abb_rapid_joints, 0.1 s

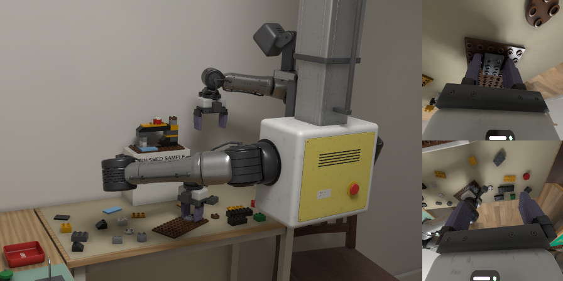R joints 109 8 -90 78 -72 96 -109, 528 37 311, 0 0 -100, 0 -100 0, 94. L joints 75 45 -93 122 73 -84 11, 409 168 23, 0 0 -100, -92 -38 0, 44. Torso joints 421. Base. Camera -1098 1057 734, 82 -52 -24, -52 -85 5
T_ROB_R: MoveAbsJ [108.9,8.4,-90.0,78.4,-72.2,96.4,-109.0], vmax, fine, tool0;
T_ROB_R: g_MoveTo 94.0;
T_ROB_L: MoveAbsJ [74.7,45.1,-93.3,122.4,73.4,-84.1,10.8], vmax, fine, tool0;
T_ROB_L: g_MoveTo 43.6;
Set_torso [420.7];
Set_base [0.0,0.0,0.0];

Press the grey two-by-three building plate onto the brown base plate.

T_ROB_L: MoveAbsJ [75.7,45.3,-92.5,123.1,74.7,-85.1,11.0], vmax, fine, tool0;
T_ROB_L: g_MoveTo 8.6;
